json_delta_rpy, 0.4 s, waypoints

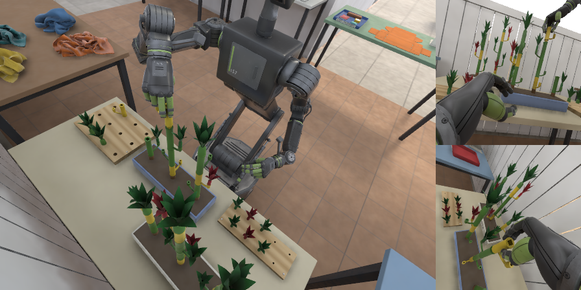R 514 7 434, 4 3 -100, 70 71 5, 17, tips 15 30 124, 24 62 126, 6 61 125, -10 43 56, -22 42 51. L 269 213 74, 57 -74 -35, -76 -32 -56, 28, tips 14 -25 125, 24 -68 125, 6 -69 125, -10 -41 66, -21 -40 59. Base. Camera 801 367 872, -53 -31 -79, -64 76 13

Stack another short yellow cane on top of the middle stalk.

{"right": {"position": {"x": 0.0, "y": -0.2, "z": -4.5}, "rotation": {"roll": 0.0, "pitch": 0.0, "yaw": -0.5}, "grip": 0.02, "thumb": {"thumb_x": 1.8, "thumb_y": 11.5, "thumb_z": -3.0}, "index": {"index_x": -1.7, "index_y": -7.9, "index_z": -2.3}, "middle": {"middle_x": 0.0, "middle_y": -3.8, "middle_z": -1.4}, "ring": {"ring_x": -0.2, "ring_y": 0.2, "ring_z": -0.3}, "little": {"little_x": 0.7, "little_y": -0.8, "little_z": 0.8}}, "left": {"position": {"x": -0.1, "y": 0.1, "z": 0.0}, "grip": 0.30, "thumb": {"thumb_x": 0.1, "thumb_y": 0.4, "thumb_z": -0.4}, "index": {"index_x": 0.0, "index_y": -0.4, "index_z": 0.0}, "middle": {"middle_x": 0.1, "middle_y": -0.8, "middle_z": 0.0}, "ring": {"ring_x": 0.0, "ring_y": 0.0, "ring_z": -0.4}, "little": {"little_x": 0.2, "little_y": 0.0, "little_z": -0.3}}, "base": {"forward": 0.1, "left": -0.1, "turn_left": 0.0}}
